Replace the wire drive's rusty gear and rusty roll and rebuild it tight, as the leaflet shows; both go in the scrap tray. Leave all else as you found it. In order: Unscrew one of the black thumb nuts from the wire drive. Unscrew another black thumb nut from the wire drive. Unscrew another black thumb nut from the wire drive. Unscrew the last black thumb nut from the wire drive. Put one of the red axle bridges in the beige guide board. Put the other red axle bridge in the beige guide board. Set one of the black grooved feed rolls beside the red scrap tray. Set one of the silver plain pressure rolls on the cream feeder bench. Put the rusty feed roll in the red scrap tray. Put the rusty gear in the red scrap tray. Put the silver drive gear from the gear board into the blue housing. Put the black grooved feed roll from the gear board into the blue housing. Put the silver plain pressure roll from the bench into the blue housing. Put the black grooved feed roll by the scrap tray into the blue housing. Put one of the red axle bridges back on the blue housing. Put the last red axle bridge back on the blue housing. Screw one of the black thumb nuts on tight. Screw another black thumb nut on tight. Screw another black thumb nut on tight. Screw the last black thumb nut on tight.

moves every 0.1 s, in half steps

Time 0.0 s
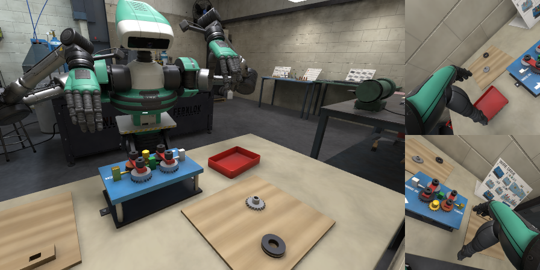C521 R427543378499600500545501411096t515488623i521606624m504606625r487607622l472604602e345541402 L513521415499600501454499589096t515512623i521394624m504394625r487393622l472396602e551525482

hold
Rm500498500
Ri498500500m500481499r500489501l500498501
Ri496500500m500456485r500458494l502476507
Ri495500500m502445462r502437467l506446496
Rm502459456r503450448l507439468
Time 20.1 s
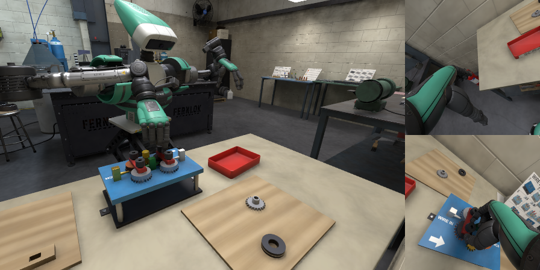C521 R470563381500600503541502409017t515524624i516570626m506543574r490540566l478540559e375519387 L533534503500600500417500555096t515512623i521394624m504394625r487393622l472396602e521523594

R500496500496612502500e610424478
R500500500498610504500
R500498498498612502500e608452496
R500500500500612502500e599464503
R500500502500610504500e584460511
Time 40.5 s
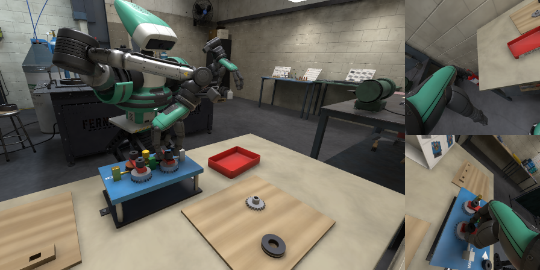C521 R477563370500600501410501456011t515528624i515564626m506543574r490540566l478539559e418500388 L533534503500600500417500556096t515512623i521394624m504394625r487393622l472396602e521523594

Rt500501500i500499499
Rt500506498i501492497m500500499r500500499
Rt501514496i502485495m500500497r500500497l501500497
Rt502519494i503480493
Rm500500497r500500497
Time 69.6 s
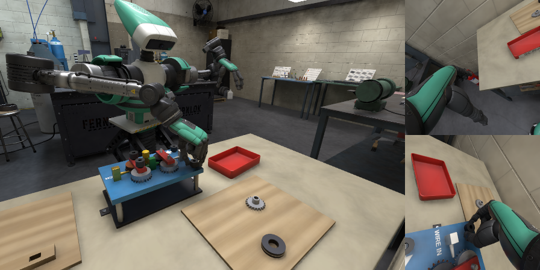C521 R495571373500600500599500490011t517529624i517564627m507545563r490543556l478542551e388514384 L533534503500600500417500556096t515512623i521394624m504394625r487393622l472396602e521523594

R500496500t500498500i500501499
R500494500500502500500t500498499i500502499
R500486500500504500500t499495500i499506499m500499504r500499502l500499503
R500478500500510500500i499505500m500498507r500498506
R500464500500540500500t498499501i498503500m500498507r500499505l501498506
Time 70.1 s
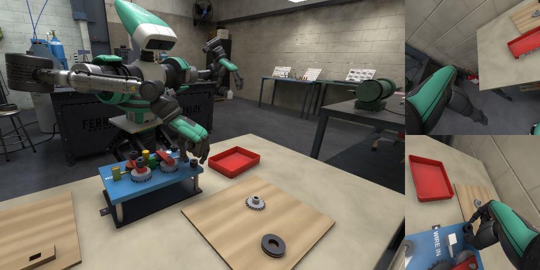C521 R495569373500600500599500486018t517524624i517569626m507544567r490542559l478541553e387514384 L533534503500600500417500556096t515512623i521394624m504394625r487393622l472396602e521523594

R496452500498572500500m499500506r500499503l500499503
R485448496498592500500t499501500m499501504r500500502
R473452489500600500500m500500502r500500502l500500502
R458468481500604500500m500500502r500500502
R447484476498604502500r500500502
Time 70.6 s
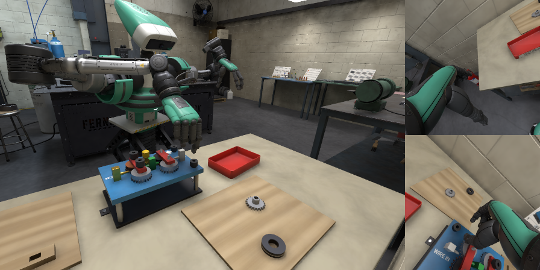C521 R489557371501600501559500419017t515524625i515570626m506543573r490541563l478540557e389509385 L533534503500600500417500556096t515512623i521394624m504394625r487393622l472396602e521523594

R443496474500604502500r500500502l500500502
R441500474500604502500e534478500
R441500474500604504500r500499501e538474502
R441498474500604504500r500499501l501499501e538478502
R441500474500604504500e536482502
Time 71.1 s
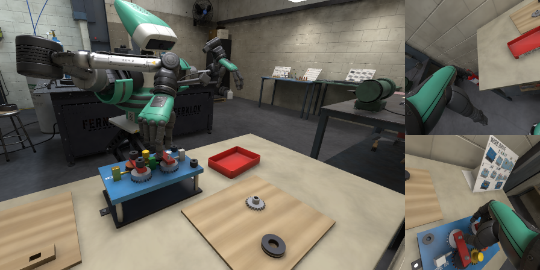C521 R474557364501600501468502405018t515524625i515570626m506543574r490540566l478539559e396504385 L533534503500600500417500555096t515512623i521394624m504394625r487393622l472396602e521523594

R441500474500604504500e530490501
R445500478500596502500e526492501
R452502481500584502500e517486504
R468498487500554502500e513480507
R487498495500522502500
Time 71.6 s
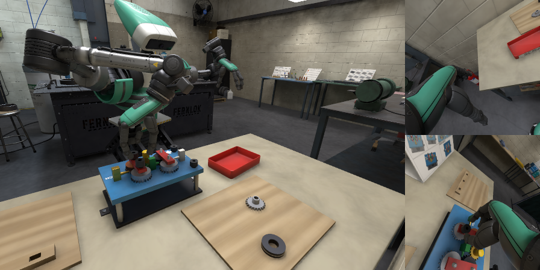C521 R461557359501600501411501455018t515524625i515570626m506543574r490540566l479539560e401501386 L533534503500600500417500556096t515512623i521394624m504394625r487393622l472396602e521523594

hold
hold
hold
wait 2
R498502500
hold
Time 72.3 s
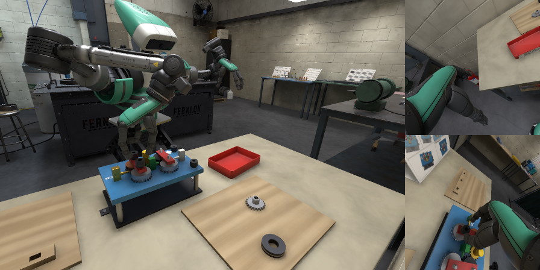C521 R461557359500600501410501456018t515524625i515570626m506543574r490540566l479539560e402500386 L533534503500600500417500556096t515512623i521394624m504394625r487393622l472396602e521523594

hold
R500500500
hold
R500506500
R500520500
R500530500
R500526500
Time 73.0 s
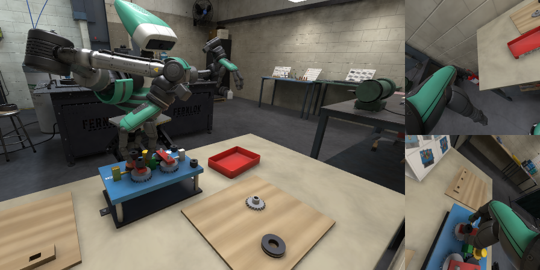C521 R461561359500600501410500456018t515524625i515570626m506543574r490540566l479539560e402502386 L533534503500600500417500556096t515512623i521394624m504394625r487393622l472396602e521523594

R500518500502500500500
hold
hold
hold
hold
Rt500502500i500497500
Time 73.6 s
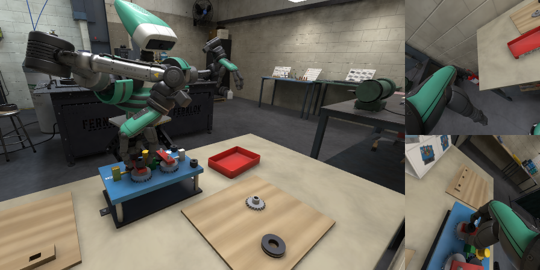C521 R461563359500600502410501456018t515524625i515570626m506543574r490540566l479539560e402503385 L533534503500600500417500556096t515512623i521394624m504394625r487393622l472396602e521523594

Rt500505500i500494500
Rt500505500i500494500
Rt499505500i500493500
Rt499502500i500493500
Rt500503499i500496499
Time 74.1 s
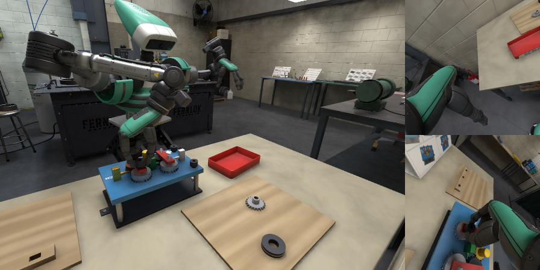C521 R461563359500600502410501456010t515528625i515564627m506543574r490540566l479539560e402503385 L533534503500600500417500556096t515512623i521394624m504394625r487393622l472396602e521523594

Rt501510497i502489496m500500498r500501498l500501498
Rt502518494i503483493m500500497r500500497l500500497
Rt502521493i504480492m500500497l501500497
Ri503480493m500500497r500500497l501500497
Rm500500497r500500497
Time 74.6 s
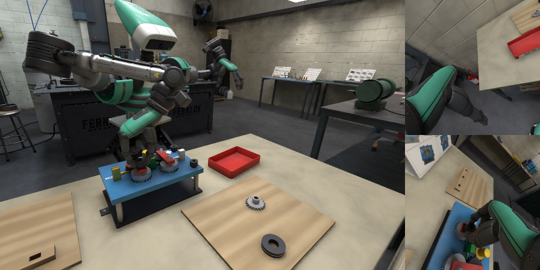C521 R461563359500600502410501456008t516530624i516562625m506543571r490540563l479539556e402503385 L533534503500600500417500556096t515512623i521394624m504394625r487393622l472396602e521523594

Rm500500497l500500498
Rm500500497r500500497l500500498
hold
Rm500500497r500501497l500501498
hold
Rm500500497r499501498l500501498
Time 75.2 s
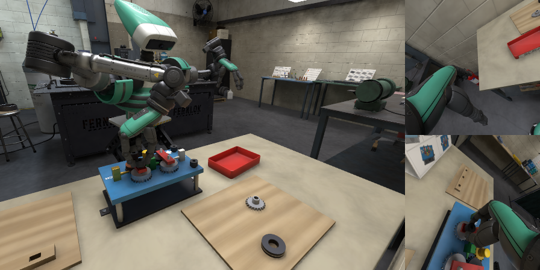C521 R461563359500600502410501456008t515530624i515562625m506544565r491541558l479540553e402503385 L533534503500600500417500556096t515512623i521394624m504394625r487393622l472396602e521523594

hold
hold
R500498500500456500500m500501499r500502499l500501499
R500496500500410500500e434510501
R498498502500390498500
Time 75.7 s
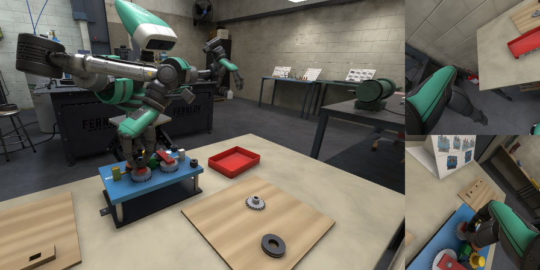C521 R461563359500600502436501423009t516530624i515563626m506545563r490543556l478542551e396504385 L534534503500600500417500556096t515512623i521394624m504394625r487393622l472396602e521523594

R500498502500388498500e400562503
R500498502500388500500
R500498502498388498500
R500498502498388498500
R500498502500388498500
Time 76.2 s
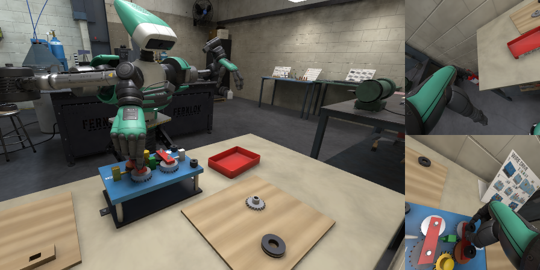C521 R461563359499600501533501406008t516531624i515563626m506545563r490543556l478542551e370522390 L533534503500600500417500556096t515512623i521394624m504394625r487393622l472396602e521523594

R500498502502388498500
R498498500502388498500
R498498500500390498500
R498498502500392498500
R500498500502390498500
